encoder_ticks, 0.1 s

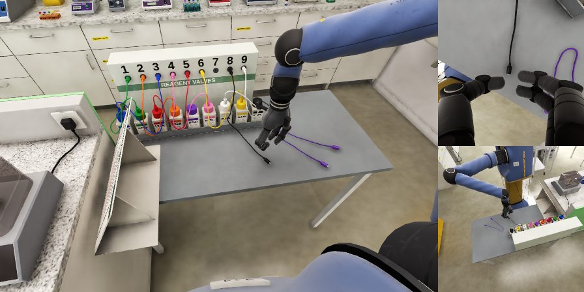R joints 115 55 -129 126 -69 2 -140, 582 -342 902, -4 -1 -100, 45 -89 -1, 20, tips 0 -23 159, 15 21 160, -15 20 160. Torso joints 696. Base. Camera 130 -26 1507, 62 -16 -77, -25 -97 0
3354,2672,584,3484,1265,2076,456,20,0,-23,159,15,21,160,-15,20,160,696,0,0,2048

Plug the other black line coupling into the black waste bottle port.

3319,2682,587,3484,1277,2044,386,21,0,-23,159,15,21,160,-15,20,160,696,0,0,2048
